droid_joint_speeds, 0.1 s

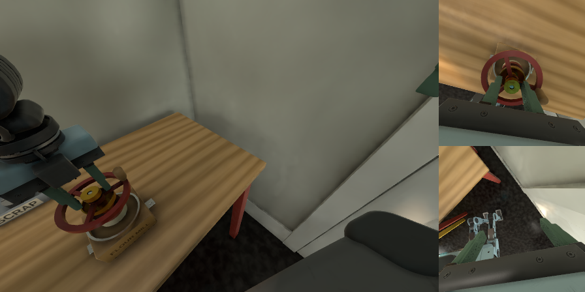R joints 56 131 11 112 -40 104 -156, 299 -399 344, 0 0 -100, 0 -100 0, 110. L joints 154 38 -104 114 -66 86 104, 446 152 153, -1 0 -100, 53 -85 0, 40. Torso joints 304. Base. Camera 223 -29 410, 69 -26 -68, -35 -93 0

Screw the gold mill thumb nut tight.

[-0.01, 0.01, 0.01, 0.00, 0.01, -0.01, 0.00, 0.00, 0.16, 0.01, -0.21, -0.01, 0.10, -0.15, 2.11, 0.64, 0.000, 0.000, 0.000, 0.00]
